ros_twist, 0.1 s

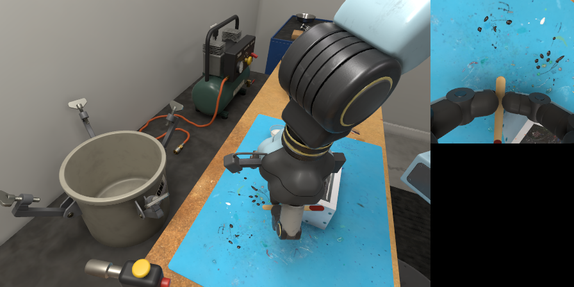R 180 562 1015, 15 -7 -99, 92 -34 17, 3, tips 0 -16 157, 30 99 175, 0 10 160, -30 105 172. Camera -38 775 1395, 71 -29 -64, -35 -94 3

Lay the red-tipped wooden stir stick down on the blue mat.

twist: {linear: {x: -0.036, y: 0.050, z: -0.153}, angular: {x: -0.09, y: -0.04, z: 0.22}}
gripper: {position: 0.000}
thumb: {thumb_x: 0.000, thumb_y: 0.000, thumb_z: 0.000}
index: {index_x: 0.000, index_y: 0.000, index_z: 0.000}
middle: {middle_x: 0.000, middle_y: 0.000, middle_z: 0.000}
ring: {ring_x: 0.000, ring_y: 0.000, ring_z: 0.000}
